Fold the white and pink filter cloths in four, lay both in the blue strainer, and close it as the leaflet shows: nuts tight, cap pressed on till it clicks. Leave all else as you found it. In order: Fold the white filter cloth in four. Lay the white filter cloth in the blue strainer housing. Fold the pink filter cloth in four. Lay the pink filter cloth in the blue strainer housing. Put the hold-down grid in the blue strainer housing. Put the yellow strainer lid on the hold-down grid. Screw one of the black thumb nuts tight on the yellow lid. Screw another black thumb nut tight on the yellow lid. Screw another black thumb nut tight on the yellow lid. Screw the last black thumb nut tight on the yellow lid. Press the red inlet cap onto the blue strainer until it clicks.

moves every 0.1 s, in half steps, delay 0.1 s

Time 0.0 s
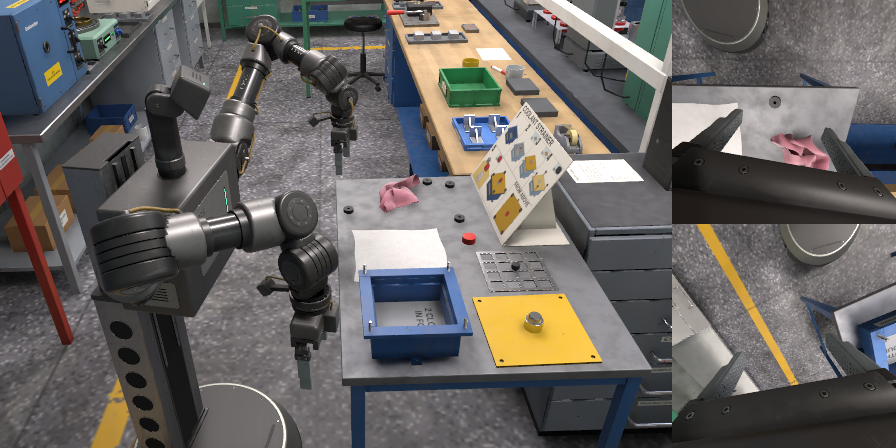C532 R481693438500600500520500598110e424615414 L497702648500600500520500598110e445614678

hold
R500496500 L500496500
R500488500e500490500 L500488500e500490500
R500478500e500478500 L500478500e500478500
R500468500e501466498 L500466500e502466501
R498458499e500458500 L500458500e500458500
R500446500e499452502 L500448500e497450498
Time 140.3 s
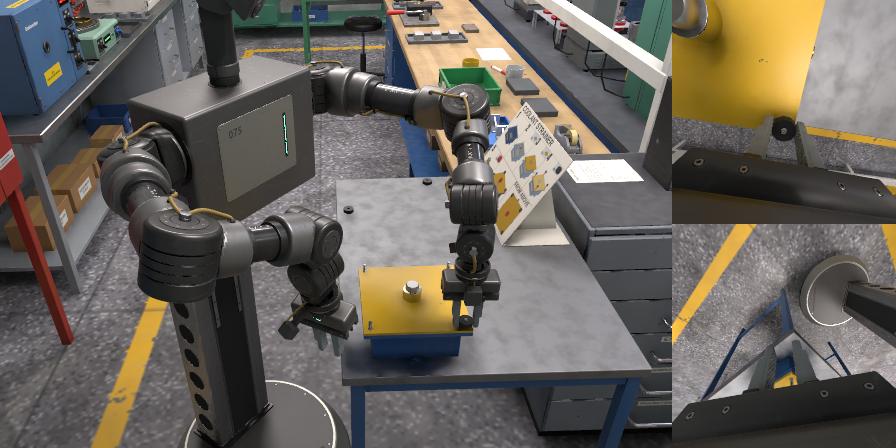C532 R489702454509598515413500549023e443609404 L559716485500600500597500474030e561618539

L500498500500630500500
L500498500500628500500e491476491
L500498500500628500500e496488495
L500498500500628500500e500498500
L500498500500628500500e500500500
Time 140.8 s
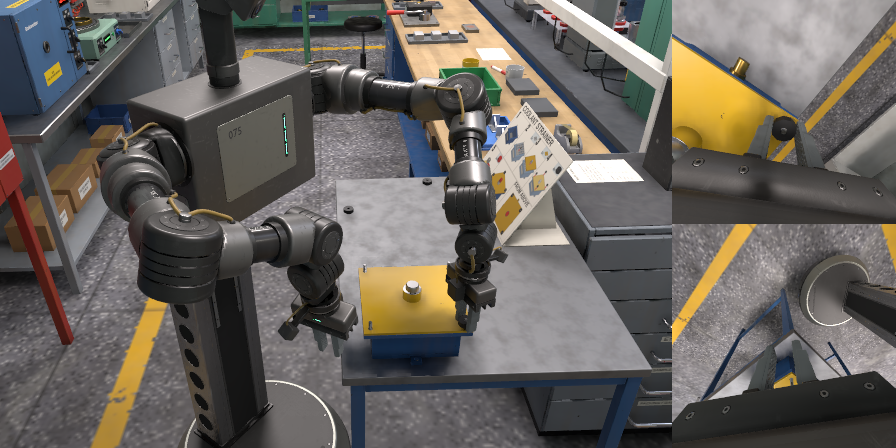C532 R489702454509598515413500549023e443609404 L559716485500600500517500401030e559613537

L500498500500628500500e500500500
L499498502500628500500e498494499
L499498502500628500500e500498500
L499498502500628500500e500500500
L499498502500628500500e500498500
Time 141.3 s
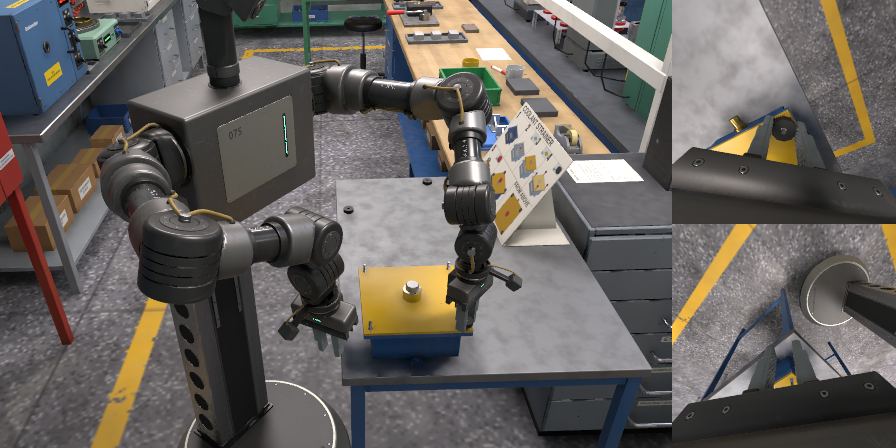C532 R489702454509598515413500549023e442609404 L559716485500600500419500442030e559613537

L499498502500628500500e500500500
L499498502500630500500e500500500
L499498502500628500500e500498500
L499498502500628500500e500498500
L500498500500628500500e500500500
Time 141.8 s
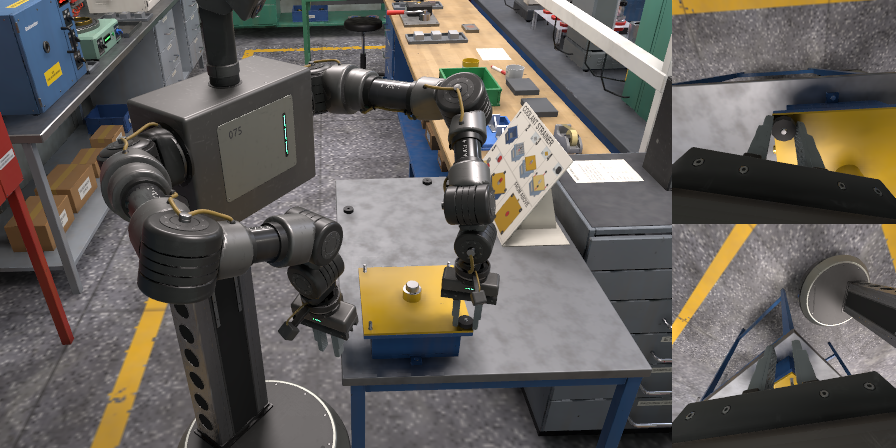C532 R489702454509598515413500549023e443609404 L559716485500600500412500548030e559613537

L502498501500628500500
L502498501500628500500
L502498501500620500500
L502498501500578500500
L502498501500534500500
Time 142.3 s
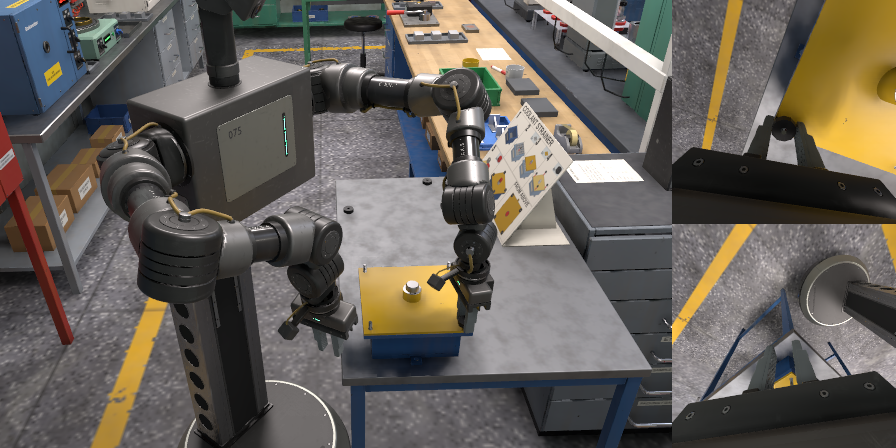C532 R488702454509598515413500549023e442609404 L559716485500600500500500600030e557609535

hold
hold
L502498501501450498510
L502498501501400498509
L502498501500372500500
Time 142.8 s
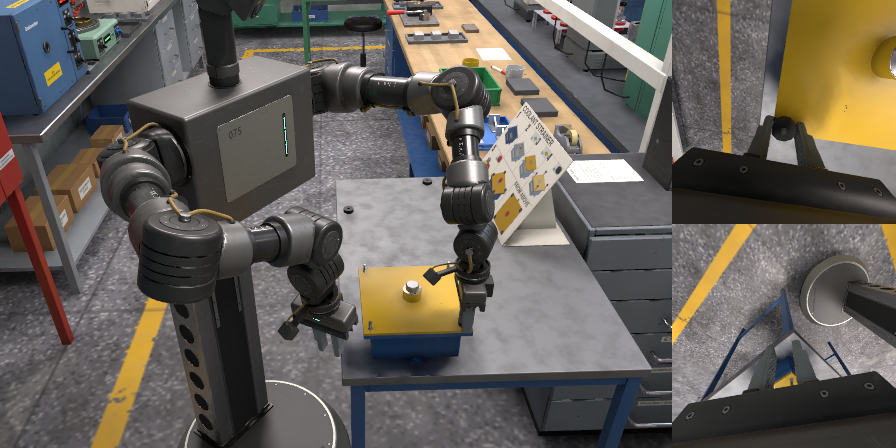C532 R488702454509598515413500549023e442609404 L559716485500600500486500599030e558610536

L500498500500372500500
L499500502500372500500
L498500499500372500500
L500500500500372500500
L497502501500372500500
